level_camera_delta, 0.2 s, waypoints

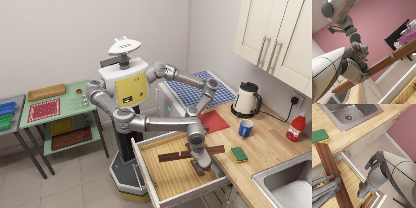R 166 903 668, -21 87 44, 56 47 -68, 30, tips 14 19 123, 16 83 124, 7 47 80, -11 44 71. L 180 925 759, 11 77 -63, -1 63 77, 2, tips 16 -37 134, 26 -56 135, 10 -56 135, -11 -46 61. Base. Camera 1955, -3 61 79, 100 6 0

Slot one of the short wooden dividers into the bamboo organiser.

R530550520482457484501t499500500m500500500r500500500 L530470550529513504498t503477492i498509496m496513493r500500500 B500500500
